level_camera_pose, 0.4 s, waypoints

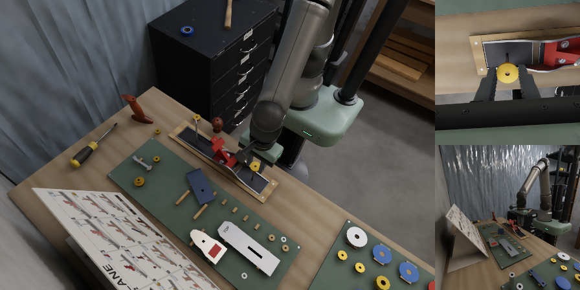R 130 720 433, 0 100 0, -78 0 62, 31. Base. Camera 1639, 2 82 57, 100 -3 0
R533680358500600500422500562031 B500500500

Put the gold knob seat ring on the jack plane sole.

R533682358500600499422500562022
